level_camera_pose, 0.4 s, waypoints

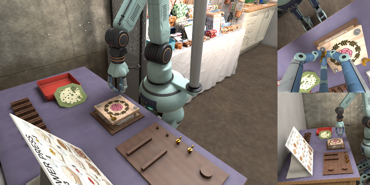R -88 470 742, 0 100 0, -32 0 -95, 9, tips 0 -15 146, 10 6 145, -10 6 145. Base. Camera 560, 1 54 84, 100 -1 0
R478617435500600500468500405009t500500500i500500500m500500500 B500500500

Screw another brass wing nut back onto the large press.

R478618436499600500469500405000t500508496i493495496m507494496
